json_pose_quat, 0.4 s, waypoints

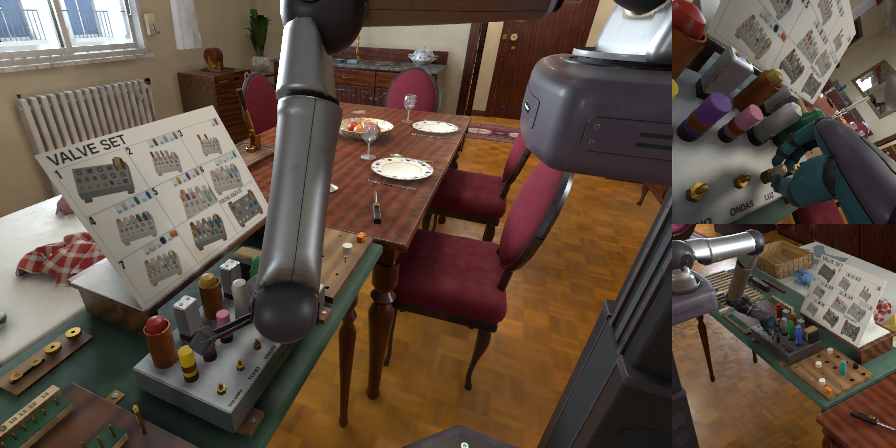R 473 131 95, 8 -34 -94, 75 -61 28, 7, tips 14 36 124, 24 58 125, 6 58 126, -10 41 57, -22 41 52. Base. Camera 183 541 558, 34 -81 -49, -92 -40 2
{"arm": {"position": [0.473, 0.131, 0.095], "rotation": [0.172, 0.895, 0.409, -0.036], "gripper": 0.007, "thumb": [0.014, 0.036, 0.124], "index": [0.024, 0.058, 0.125], "middle": [0.006, 0.058, 0.126], "ring": [-0.010, 0.041, 0.057], "little": [-0.022, 0.041, 0.052]}, "base": [0.000, 0.000, 0.000]}

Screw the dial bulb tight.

{"arm": {"position": [0.476, 0.132, 0.095], "rotation": [0.139, 0.985, -0.001, -0.105], "gripper": 0.000, "thumb": [0.017, 0.050, 0.120], "index": [0.023, 0.051, 0.123], "middle": [0.006, 0.051, 0.123], "ring": [-0.010, 0.044, 0.055], "little": [-0.021, 0.041, 0.051]}}
